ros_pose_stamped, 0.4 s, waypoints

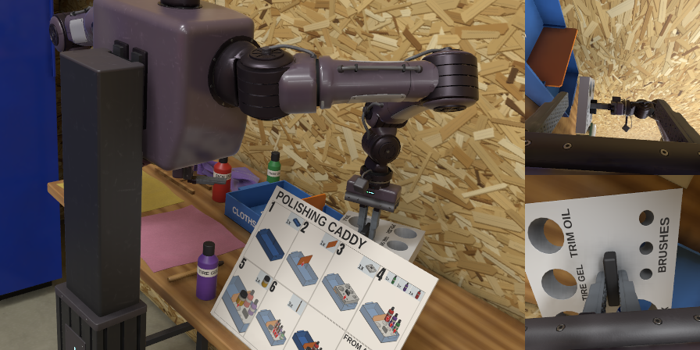R 434 -209 142, 0 0 -100, -38 92 0, 14. L 331 177 205, 70 -71 0, 0 0 100, 110. Base. Camera -707 -1033 846, 64 66 -39, 74 -67 8
right_pose: {position: {x: 0.4337, y: -0.2087, z: 0.1420}, orientation: {x: 0.196, y: -0.981, z: 0.000, w: 0.002}}
right_gripper: {position: 0.0138}
left_pose: {position: {x: 0.3311, y: 0.1772, z: 0.2046}, orientation: {x: 0.653, y: 0.268, z: 0.270, w: 0.655}}
left_gripper: {position: 0.1100}
base: {forward: 0.0000, left: 0.0000, turn_left: 0.000}

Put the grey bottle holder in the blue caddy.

right_pose: {position: {x: 0.4410, y: -0.1562, z: 0.1414}, orientation: {x: 0.409, y: -0.913, z: 0.000, w: 0.001}}
right_gripper: {position: 0.0000}
left_pose: {position: {x: 0.3310, y: 0.1773, z: 0.2042}, orientation: {x: 0.653, y: 0.268, z: 0.270, w: 0.655}}
